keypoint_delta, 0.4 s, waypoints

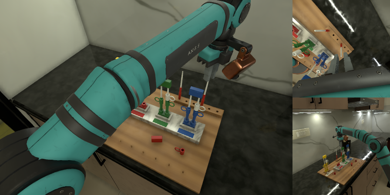R 202 394 468, 0 100 0, 84 0 54, 16. Camera 587, -4 72 69, 100 6 0

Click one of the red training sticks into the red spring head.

R500536500
